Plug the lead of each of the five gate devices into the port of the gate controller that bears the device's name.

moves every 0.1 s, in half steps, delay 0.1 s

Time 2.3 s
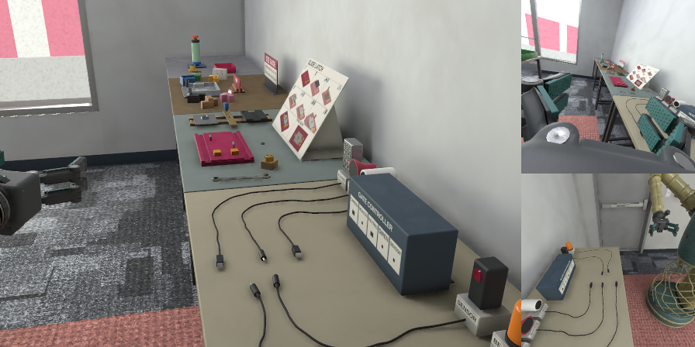C522 R418568422503508600600509496112e423488272

hold
B502500504
B506500515
B513500530
R503502505 B519501544
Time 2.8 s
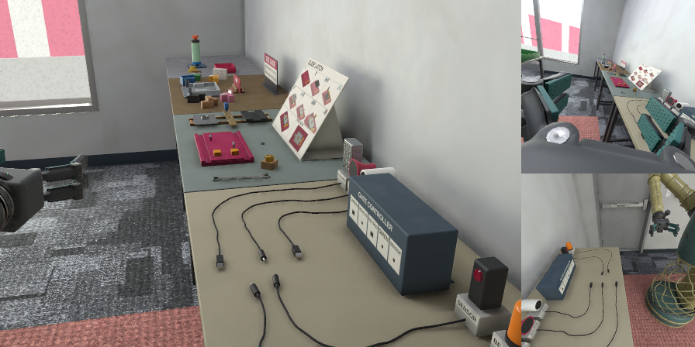C522 R418568425501507600600509499112e426488274

B524501556
B527502564
B529502570
B531502571
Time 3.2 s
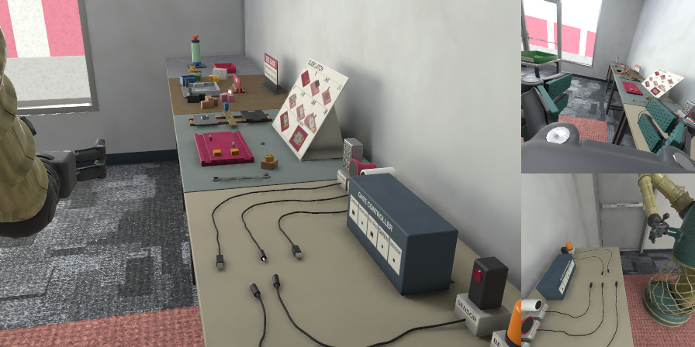C522 R418568444483507598598509516112e451488294

B531502571
B529502567
B525502559
B520501546
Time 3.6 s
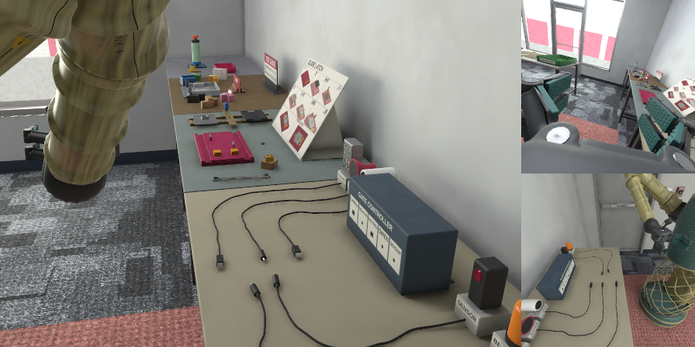C522 R414568466463508593593509536112e477488326

B515501533
B509500520
hold
R498498497
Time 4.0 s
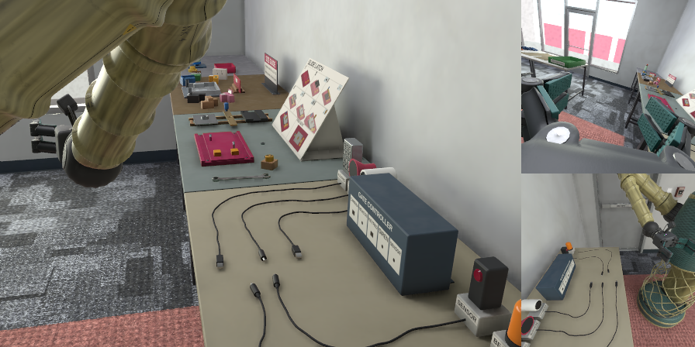C522 R412568475455508589589509544112e488488344

hold
hold
hold
hold
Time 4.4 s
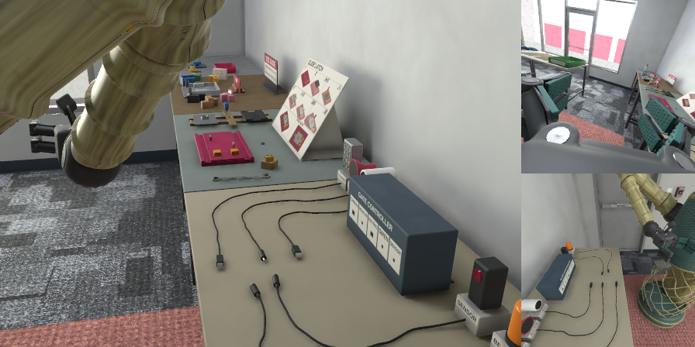C522 R412568474455507589589509544112e488488344

hold
R500500500
hold
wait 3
R502500503e499500503
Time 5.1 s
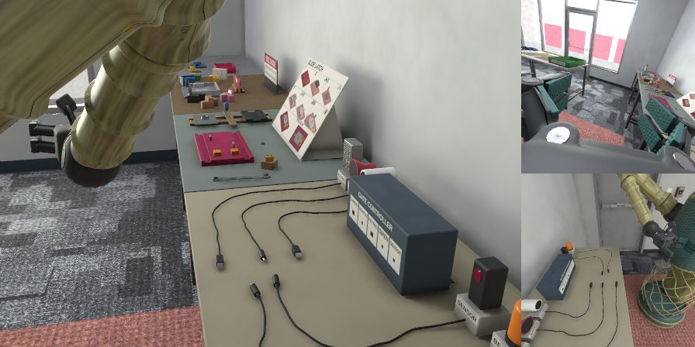C522 R411568474455507589589509544112e488488344

R502498508501498502500e499500506
R504498510501496502500e500500507
R505500511501494502500e499500510
R507500512500494504500e498498513
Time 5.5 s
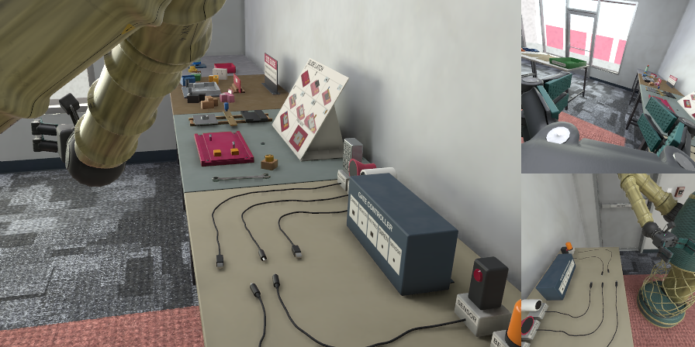C522 R412568475454507589589509545112e488488345

R509500515500494504500e498500513
R509500518499492503500e498500515
R509502518499492503500e499498517
R511504519499490503500e498498520
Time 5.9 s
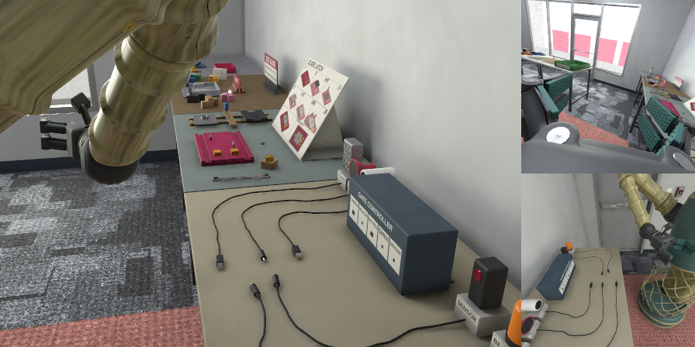C522 R414568478449505586586511550112e488488348

R513506518498488504500e496500521
R513510518497488502500e496500521
R513512518495486503500e496498524
R516516518492484502500
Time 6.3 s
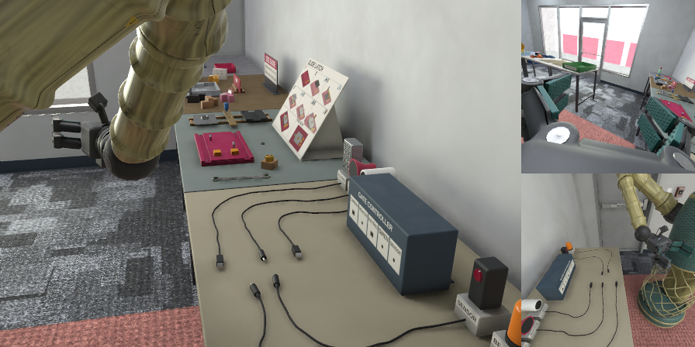C522 R417569482442505581581514557112e487487352

R519520516490484499500
R521524515489484497500e495500526
R522530512486484497500e497502525
R525536510483484496500e496502528
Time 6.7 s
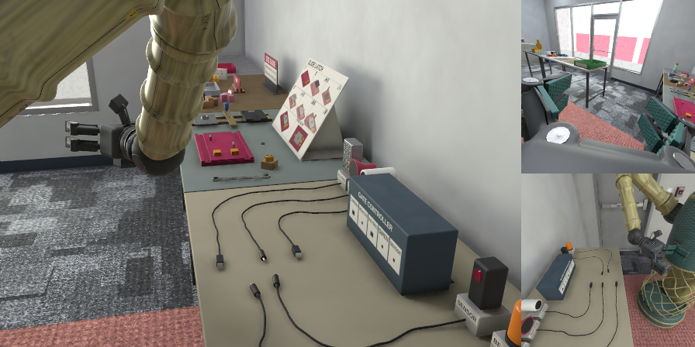C522 R421574486433510573574518565112e486487358

R530538510480484494500e494500529
R534542510477486493500e493500530
R539548507475486490500e491498531
R543552504473488486500e491498531
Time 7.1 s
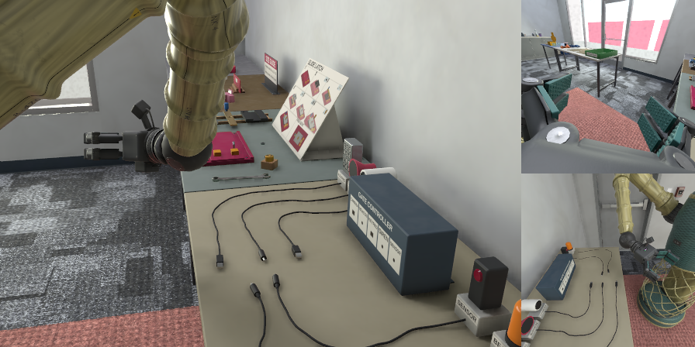C522 R427582488425523562566526570112e485487364

R550554502470490486500e491498531
R556556499469492484500e491500531
R560554498467494480500e490500530
R566556497466496479500e489498532
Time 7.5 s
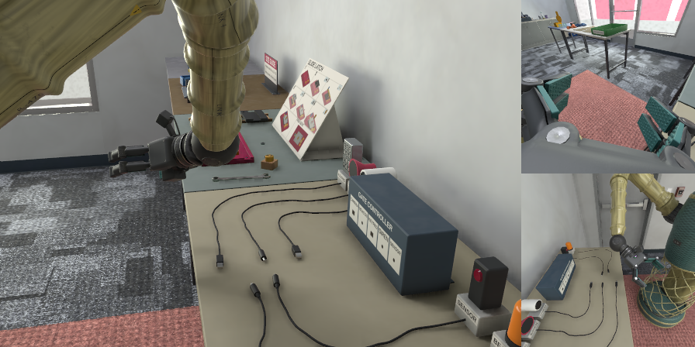C522 R438594488424542549564534569112e484488371

R572554496465500477500e488498533
R578552494465502474500e488498531
R583548494467504473500e488500531
R588542495469506472500e488500531
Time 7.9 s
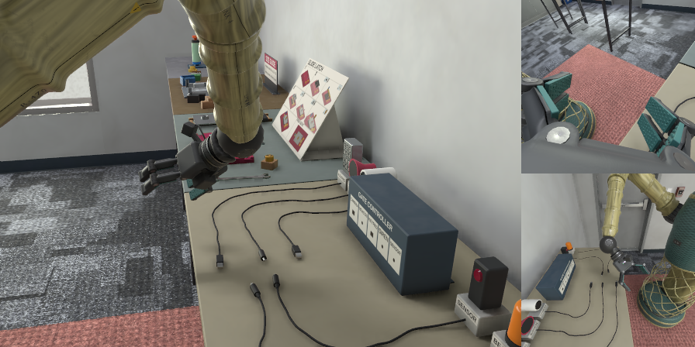C522 R453606487432565535569540561112e482488377

R590538494471508471500e486498530
R590532494472510470500e486498527
R588526495474512469500e488498526
R590520494475514471500e488498526
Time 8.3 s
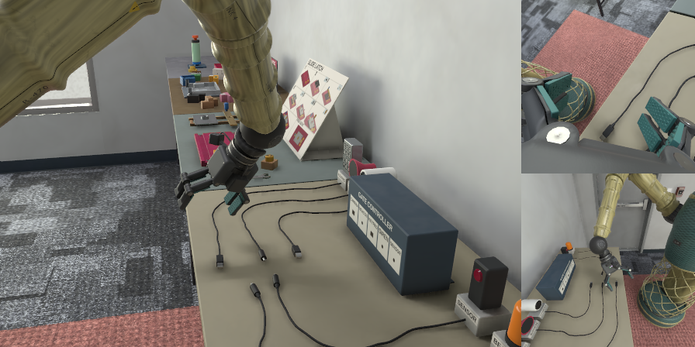C522 R473614486449583522580537548112e480489383

R587516493478514471500e487498524
R584510495481514472500e489500523
R578504497483512473500e489498521
R573500497486512473500e488498519
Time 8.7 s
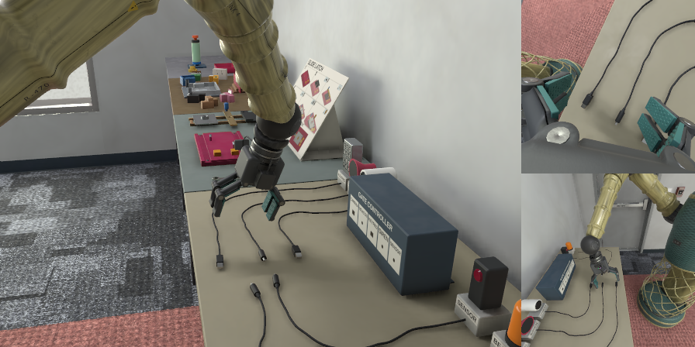C522 R492618484469594511590526534112e478490388

R566500497489512474500e489498516
R557496498491512477500e491498515
R551494499492510479500e492498514
R544494499492508484500e494500513
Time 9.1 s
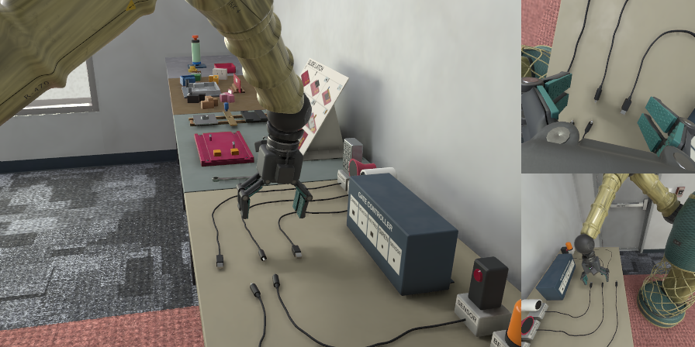C522 R507618484487599504596511524112e477490391

R537494499494506487500e495500510
R528494499495504489500e495500508
R519496500498504492500
R510498501500502496500
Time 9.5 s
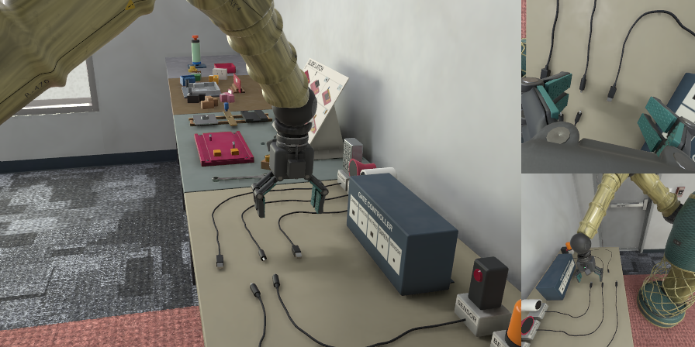C522 R516616484498600500598502519112e476490393

hold
hold
hold
R504514500500500500460
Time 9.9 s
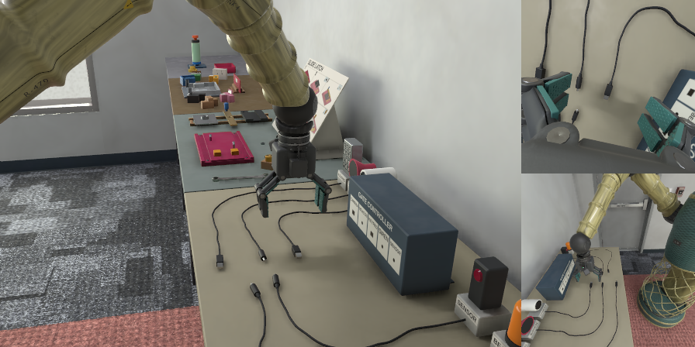C522 R517616484500600500598500518112e475490393

R506530499499502498460
R508546498499502498460
R506550499500500500460e516530511
R504550500500500500460e517532508
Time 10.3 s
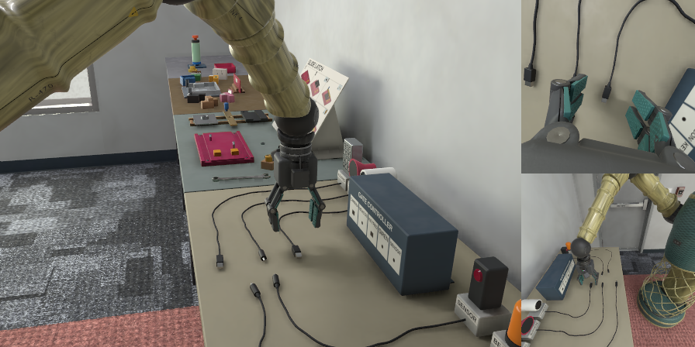C522 R518623484500600499599500517071e476493396

R502544499500500500460
R497540499500500500471
R498532501
R500524500
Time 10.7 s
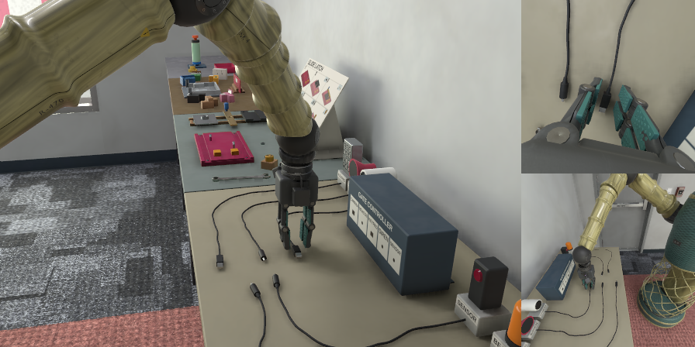C522 R519632483500600499599500517031e479499398

R500516500
hold
hold
R500498500500500500469
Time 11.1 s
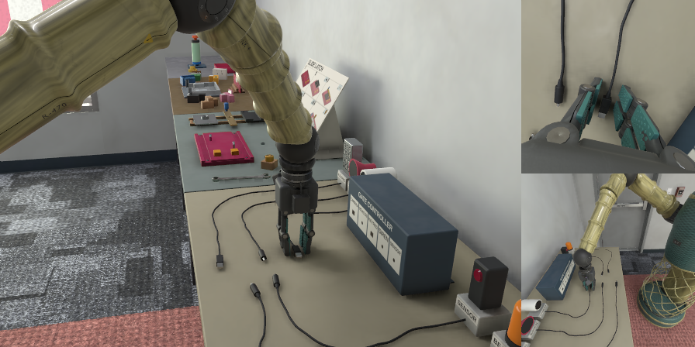C522 R519635483500600499599500517031e479501399

R500500500
hold
hold
hold
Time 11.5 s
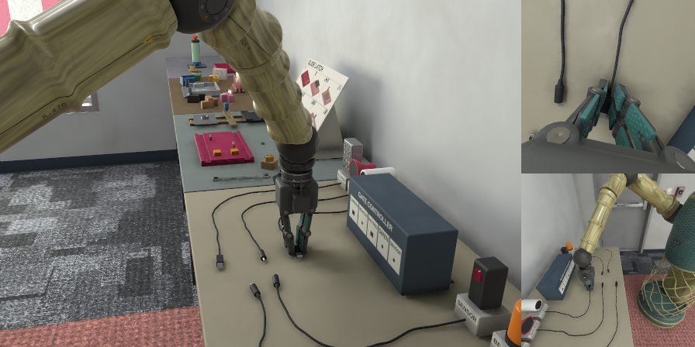C522 R519635483500600499599500517014e479501399

hold
R500480500502496496500
R501460502506490491500e491466477
R499452503512482485500
R500460504517476482500
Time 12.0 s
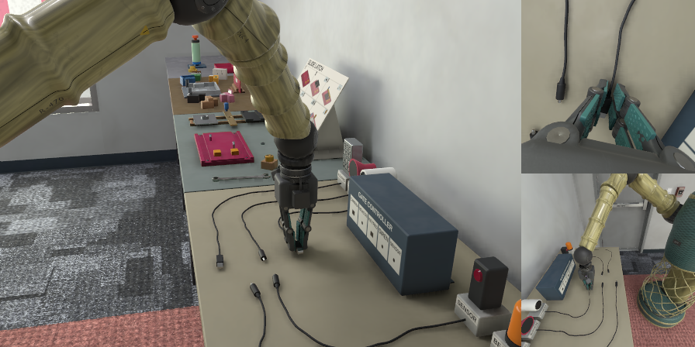C522 R519631484503600502598497520014e478497397

R503466505516474481500
R504468507515474479500
R504470507514474477500
R502472508513472476500
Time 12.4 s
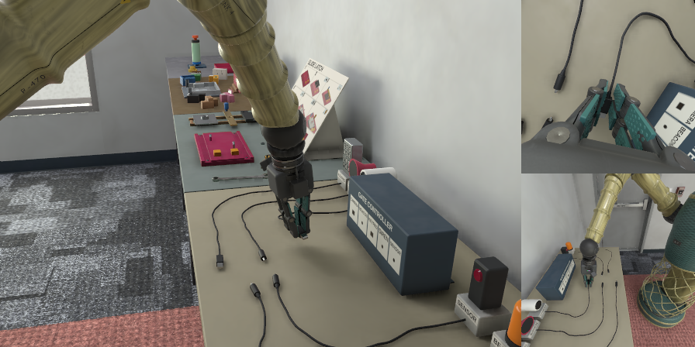C522 R520624485515598515591480537014e474488393

R505476509511472477500
R506480510509472476500e471472506
R506482510507472477500e469476514
R507484512503470477500e464478522
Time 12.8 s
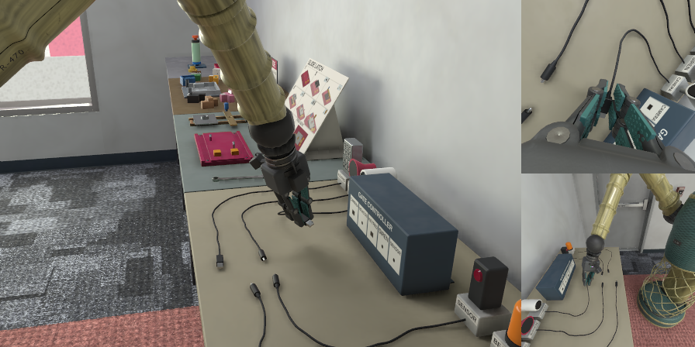C522 R521618487527592528576461552014e468481393

R506486513498470478500e471486522
R508492514496468479500e479494520
R511494514494468483500
R513496513489468486500
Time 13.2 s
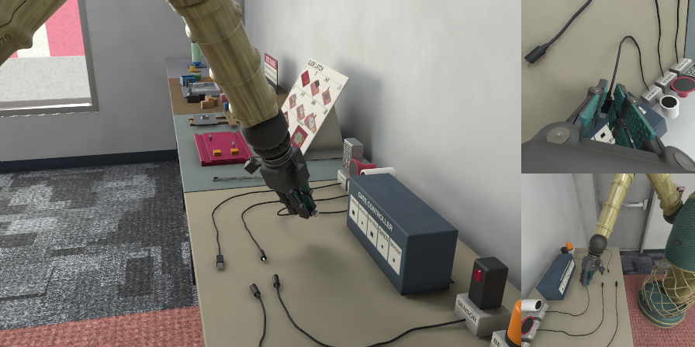C522 R522616489534587535555451567014e462477397

R514500515484468489500
R516504514481468493500
R515506512480470498500
R516506511479470501500
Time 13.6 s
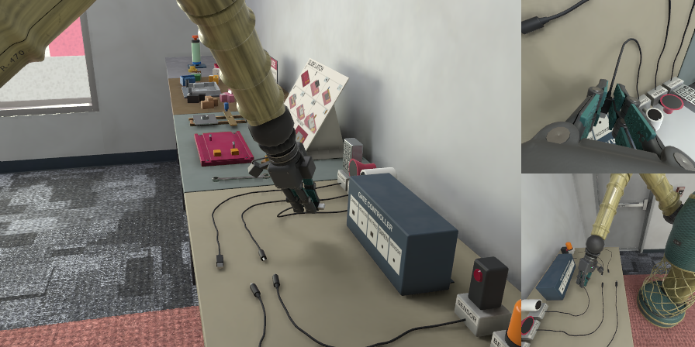C522 R525616493533588534533456583014e470483392

R518508510479470504500
R518510510476472507500
R520512509476472510500
R520512509477472509500e542570500
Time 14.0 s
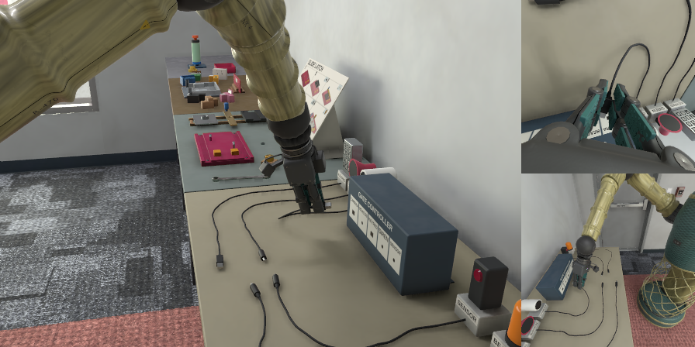C522 R529618495524594525514471595014e483496386

R521512508478472511500
R524512509478474514500
R524512509477474516500
R526514508479474515500
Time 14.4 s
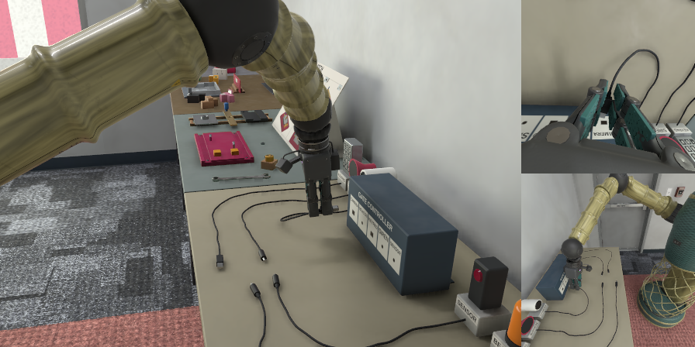C522 R534620497511599512496488599014e491511387

R528514507484480512500
R526512505489488509500
R517506504495494503500
hold
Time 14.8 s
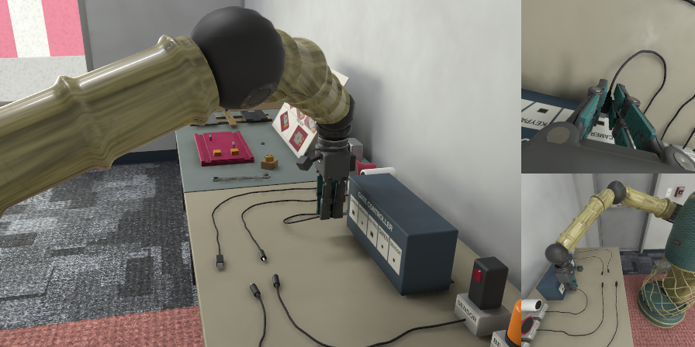C522 R539623498500600500482500598014e493523395

hold
R499498498500500500500
hold
hold
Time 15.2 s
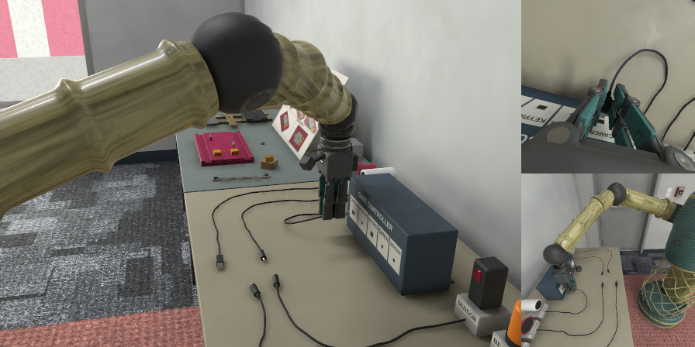C522 R540623498500600500480500598014e493524396

R504502502
R508502505
R509502506498500501500
R509500504
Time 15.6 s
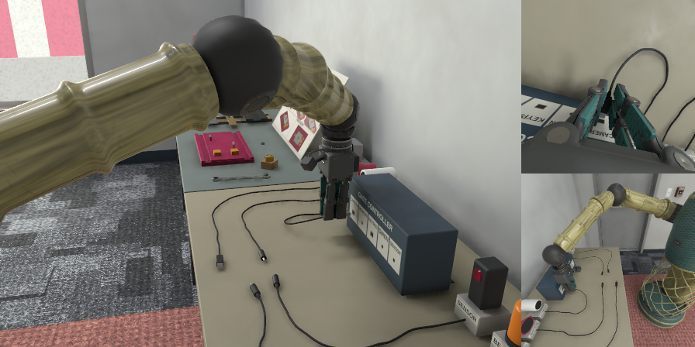C522 R541624499500600500480500598014e493525396

R511500503
R514498503
R515500502
R518502503
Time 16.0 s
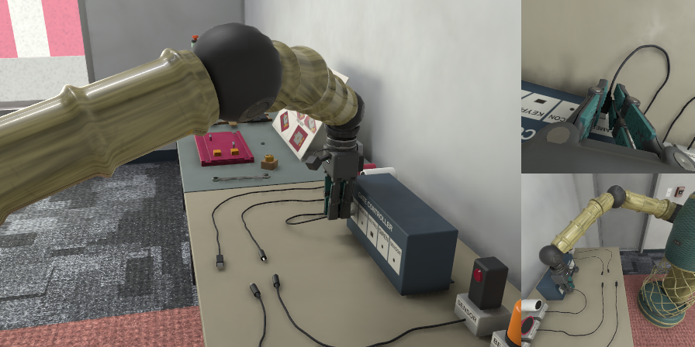C522 R544623499499600499480501598014e492527398

R521502504
R524502504
R521502504501500497500
hold
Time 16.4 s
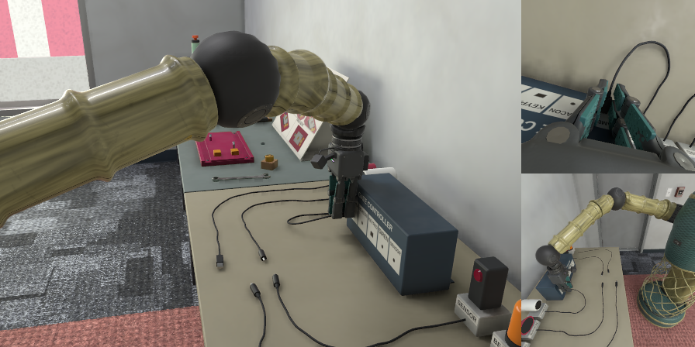C522 R546623500498600498480501598014e492530400

hold
R507502500e505500492
R500500500
R499500498
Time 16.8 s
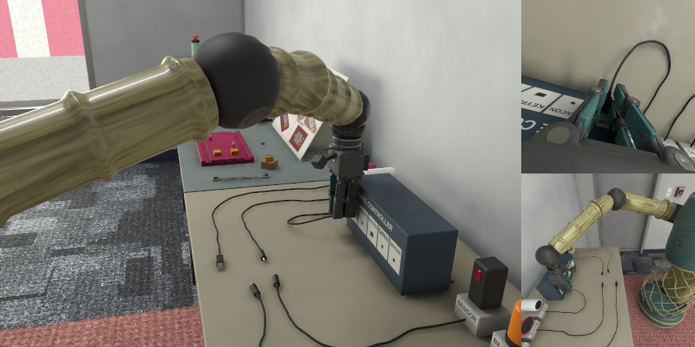C522 R546624500499600498481501598014e492530400

hold
hold
R499500498500500500524
hold
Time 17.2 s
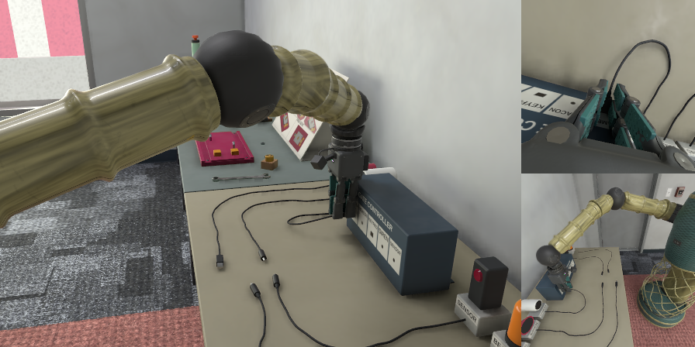C522 R546624500500600499480501598014e493529399

hold
hold
R494490499501498497500
R484474493504496495500
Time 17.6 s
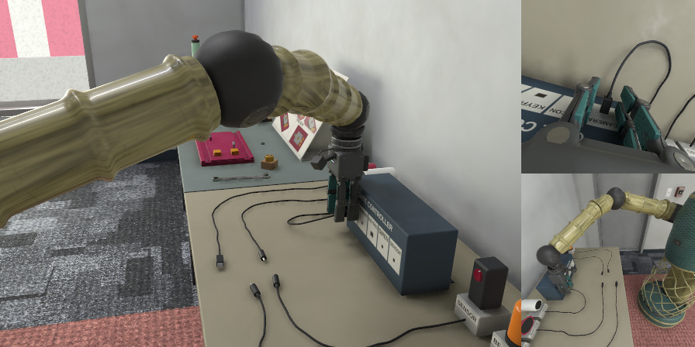C522 R546624500500600499480501598038e493529399

R477466489510490489500
R476470484516482483500
R477476481517476478500
R476480477517474478500e501440433
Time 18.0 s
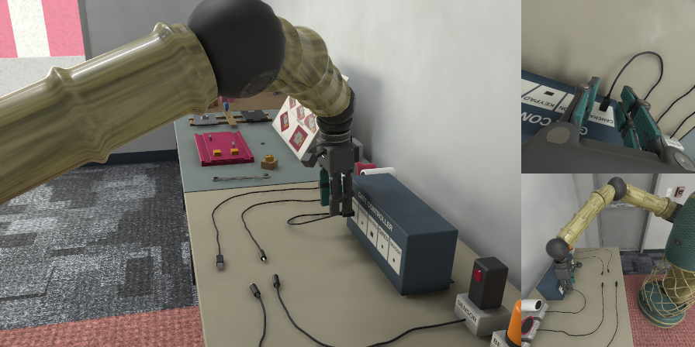C522 R542618497509599508470495595038e493518391

R473482475514474477500e498444436
R471486468513474476500
R469488465511474477500
R466490460509474476500
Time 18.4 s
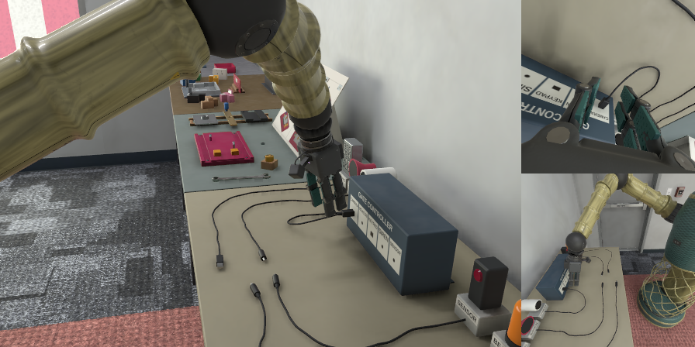C522 R536614491524595522451492587038e492505378

R465492454507472477500e475438459
R460496450503470477500e474442465
R459500445496470479500e471446471
R459502441493470481500e470450474
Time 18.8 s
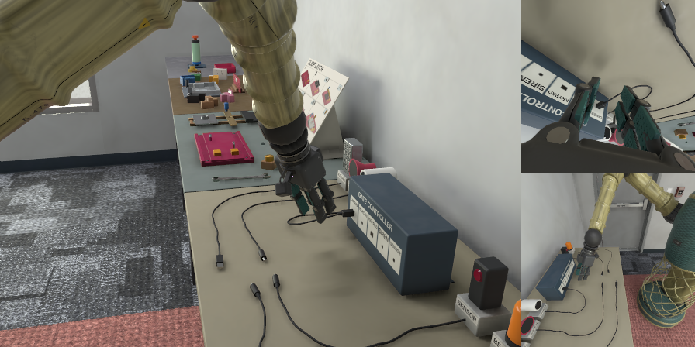C522 R528613481534588532433499574038e486491369

R458506439489470486500e478460471
R460508438484468489500e484470470
R461512440480468494500e490480469
R463514443477470497500e497490469
